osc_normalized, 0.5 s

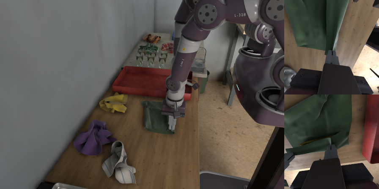R 376 -81 827, 1 0 -100, 4 -100 0, 2. L 370 69 826, 1 -1 -100, -100 -4 -1, 2. Base. Camera 319 734 1419, 22 -81 -55, -97 -26 -2

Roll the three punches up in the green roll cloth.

[-0.180, -0.002, -0.070, 0.000, -0.003, 0.000, 1.00, -0.160, -0.008, -0.047, 0.000, 0.000, 0.000, 1.00, 0.000, 0.000, 0.000]
